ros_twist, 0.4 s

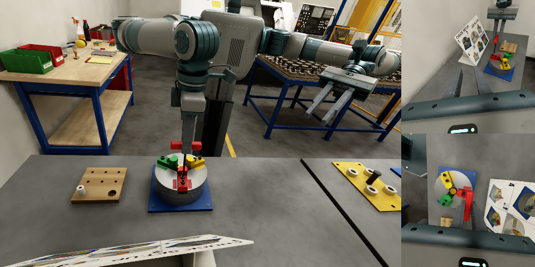R 741 -91 247, 0 0 -100, 98 21 0, 17. L 658 247 352, 61 -57 -54, -68 -73 0, 32. Base. Camera 1147 -49 567, -83 -2 -56, -10 99 12

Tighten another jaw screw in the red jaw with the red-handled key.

right_twist: {linear: {x: 0.009, y: 0.002, z: -0.010}, angular: {x: 0.00, y: 0.01, z: 1.70}}
right_gripper: {position: 0.000}
left_twist: {linear: {x: 0.000, y: 0.000, z: 0.000}, angular: {x: 0.00, y: 0.00, z: 0.00}}
left_gripper: {position: 0.032}
cmd_vel: {linear: {x: 0.000, y: 0.000}, angular: {z: 0.000}}
